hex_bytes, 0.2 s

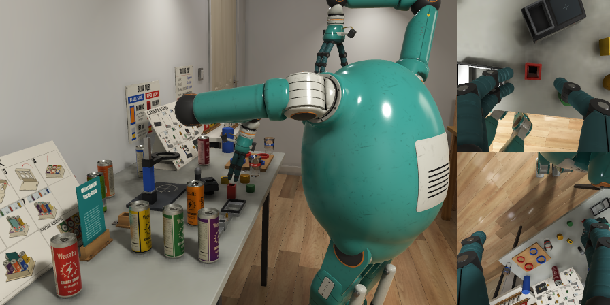R 368 61 1415, 0 100 0, -77 0 -64, 126, tips 0 -75 146, 12 74 147, -12 74 147. L 23 430 1342, -26 96 5, 18 0 98, 54, tips 0 36 145, 12 -35 146, -12 -35 146. Base. Camera 523, 0 25 97, 100 0 0

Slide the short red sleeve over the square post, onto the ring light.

800800800800800800000800800800800800800800800800800800800800800800924800800800800800800800800800800800800
